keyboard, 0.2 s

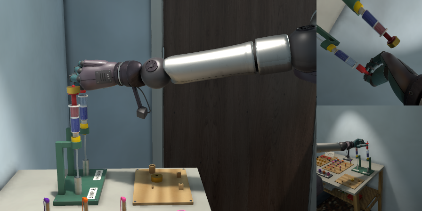R -212 152 1091, -55 1 84, -83 8 -55, 8, tips 15 28 124, 23 53 125, 6 50 126, -10 43 58, -22 41 53. Base. Camera 446, 0 21 98, 100 1 0

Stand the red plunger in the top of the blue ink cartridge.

> x8
